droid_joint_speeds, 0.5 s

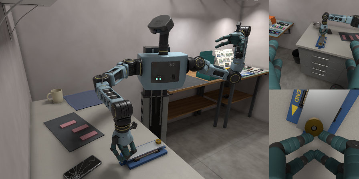R joints 81 44 -81 63 -98 89 155, 592 -341 918, 1 0 -100, 73 68 0, 5, tips 16 -8 127, 19 13 129, -19 5 126, -19 -5 126. L joints 22 64 56 121 -50 96 -88, 294 296 1330, 55 -78 -30, -81 -58 4, 112, tips 19 66 131, 19 -66 131, -19 -66 131, -19 66 131. Torso joints 691. Base. Camera 1184 -394 1440, -92 16 -35, 17 98 -1

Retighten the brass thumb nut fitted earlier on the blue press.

[0.00, 0.02, 0.00, 0.04, -0.01, 0.00, 0.09, 1.00, 0.001, 0.003, 0.005, 0.000, -0.003, 0.001, 0.000, -0.005, -0.003, 0.000, 0.005, -0.003, 0.00, -0.02, 0.03, -0.01, 0.01, 0.04, 0.00, 0.00, 0.000, 0.000, 0.000, 0.000, 0.000, 0.000, 0.000, 0.000, 0.000, 0.000, 0.000, 0.000, 0.000, 0.000, 0.000, 0.000]
